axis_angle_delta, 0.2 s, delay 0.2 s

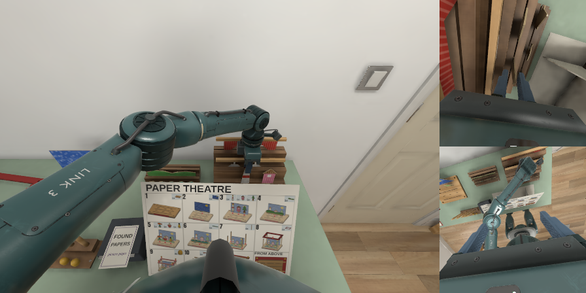R 417 -5 662, 0 0 -100, 0 -100 0, 110. L 526 -102 167, 0 0 -100, -100 0 0, 20. Base. Head 0 41. Camera 114 0 631, 75 0 -66, 0 -100 0

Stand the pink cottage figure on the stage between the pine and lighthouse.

right position: 0.0 0.0 0.0
left position: -0.1 0.0 -0.1; rotation: -0.16 -0.97 -0.19 0.1; gripper: 0.0
